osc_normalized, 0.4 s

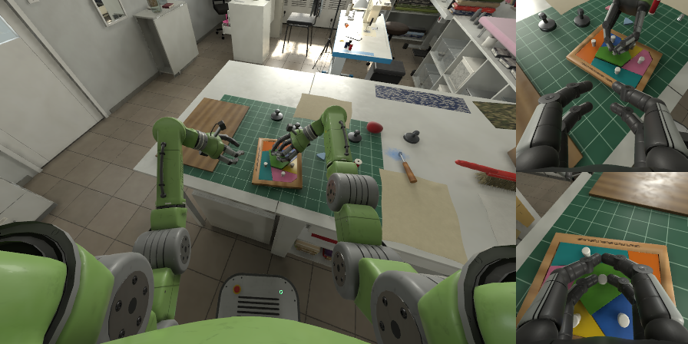R 616 -50 58, -9 73 -68, 99 11 0, 0, tips 18 -7 146, 18 6 146, -18 14 146, -18 -13 147. L 563 111 121, 36 -61 -71, -86 -51 0, 27, tips 18 22 147, 18 -22 147, -18 -22 147, -18 21 146. Base. Camera 106 4 650, 57 3 -82, 5 -100 0

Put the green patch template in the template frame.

[0.002, -0.001, -0.051, 0.004, 0.000, -0.007, 1.00, 0.000, 0.000, 0.000, 0.000, 0.000, 0.000, 0.000, 0.000, 0.000, 0.000, 0.000, 0.000, 0.000, 0.000, 0.000, 0.000, 0.000, 0.000, 0.57, 0.000, 0.000, 0.000, 0.000, 0.000, 0.000, 0.000, 0.000, 0.000, 0.000, 0.000, 0.000, 0.000, 0.000, 0.000]
